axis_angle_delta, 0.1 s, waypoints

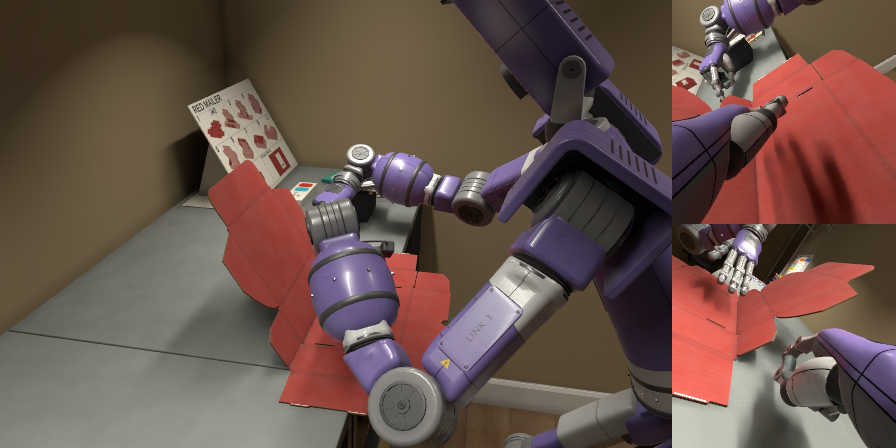R 588 -208 818, 7 41 -91, 17 89 42, 0, tips 32 78 95, 29 110 121, 5 40 64, -10 38 59. L 430 79 838, 0 0 -100, -27 96 0, 28, tips 56 -103 74, 26 -140 101, 4 -153 102, -18 -145 98. Base. Camera 97 992 1385, 34 -86 -37, -93 -36 0

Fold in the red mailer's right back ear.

right position: 0.0 0.0 0.0; rotation: 0.19 -0.56 0.81 0.4; gripper: 0.0; thumb: 0.0 0.0 0.0; index: 0.0 0.0 0.0; middle: 0.0 0.0 0.0; ring: 0.0 0.0 0.0
left position: 0.0 0.0 0.0; rotation: -0.63 -0.09 0.77 0.5; gripper: 3.6; thumb: 0.4 7.9 4.5; index: -1.0 2.8 2.0; middle: 0.1 10.0 -0.5; ring: 0.6 8.7 0.6
base: 0.0 0.0 0.0
